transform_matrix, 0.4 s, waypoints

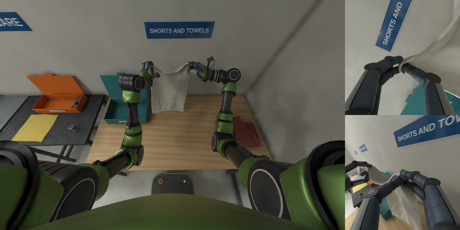R 697 -95 522, 69 72 -8, 70 -69 -18, 0, tips 0 -6 141, 12 7 144, -12 5 144. L 693 124 522, 99 -13 -3, -7 -34 -94, 0, tips 0 5 141, 12 -7 144, -12 -6 143. Base. Head 0 58. Camera 104 0 937, 53 0 -85, 0 -100 0
right matrix: 0.186 0.699 0.690 0.697 -0.063 -0.692 0.719 -0.095 0.981 -0.177 -0.084 0.522; gripper: 0.000; thumb: 0.000 -0.006 0.141; index: 0.012 0.007 0.144; middle: -0.012 0.005 0.144
left matrix: -0.106 -0.073 0.992 0.693 -0.933 -0.338 -0.125 0.124 0.345 -0.938 -0.033 0.522; gripper: 0.000; thumb: 0.000 0.005 0.141; index: 0.012 -0.007 0.144; middle: -0.012 -0.006 0.143
base: 0.000 0.000 0.000
head: 0.000 1.013

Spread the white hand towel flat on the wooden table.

right matrix: 0.187 0.699 0.690 0.779 -0.055 -0.694 0.718 -0.090 0.981 -0.172 -0.091 0.520; thumb: 0.000 0.013 0.130; index: 0.012 -0.009 0.136; middle: -0.012 -0.010 0.136
left matrix: -0.095 -0.081 0.992 0.773 -0.939 -0.323 -0.116 0.133 0.330 -0.943 -0.045 0.519; thumb: 0.000 -0.014 0.130; index: 0.012 0.009 0.136; middle: -0.012 0.009 0.136
